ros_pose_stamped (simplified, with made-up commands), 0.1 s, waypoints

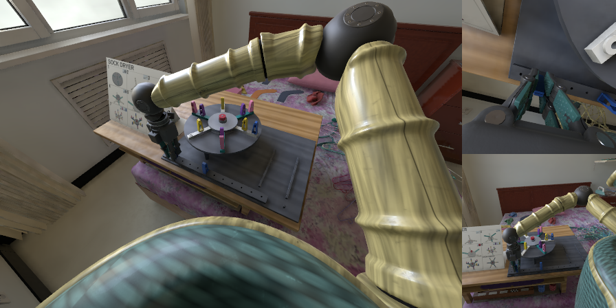R 411 398 60, 0 -1 -100, -8 -100 1, 13. Camera 122 29 524, 60 25 -76, 38 -93 0
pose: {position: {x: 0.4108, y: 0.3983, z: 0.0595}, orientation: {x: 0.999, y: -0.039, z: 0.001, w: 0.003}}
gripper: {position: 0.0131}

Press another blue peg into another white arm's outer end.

pose: {position: {x: 0.4374, y: 0.3839, z: 0.1424}, orientation: {x: 0.984, y: -0.178, z: 0.001, w: 0.003}}
gripper: {position: 0.0002}
